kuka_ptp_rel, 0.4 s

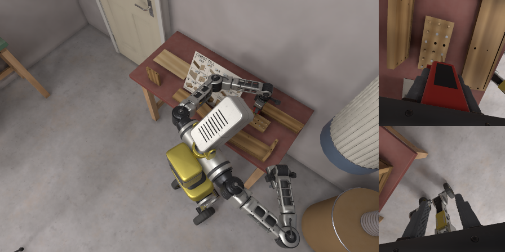R joints 77 79 -80 136 86 -90 -104, 301 -282 200, 0 0 -100, -33 -94 0, 45. L joints 84 21 -82 70 83 -94 -22, 540 105 212, 1 0 -100, -95 -32 -1, 42. Torso joints 473. Base. Camera -224 -326 1580, 22 37 -90, 84 -54 -2

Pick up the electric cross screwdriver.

L: PTP_REL {A1 -1.99, A2 -0.26, A3 -0.53, A4 -0.59, A5 -1.04, A6 1.49, A7 0.18}
L: GRIP(31.9)
